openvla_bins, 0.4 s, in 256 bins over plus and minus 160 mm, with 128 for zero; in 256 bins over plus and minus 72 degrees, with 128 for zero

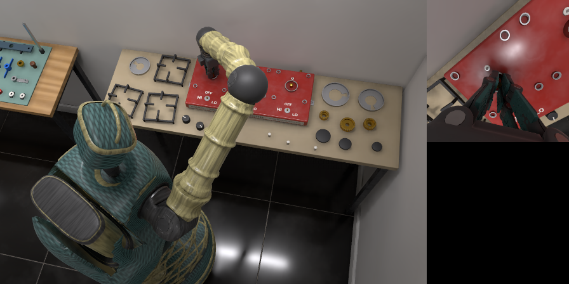R -5 -301 1870, 8 41 91, 41 82 -40, 9. Base. Camera 2482, -8 -41 -91

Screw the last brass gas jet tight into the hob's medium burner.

128 128 128 131 142 160 13 128 128 128
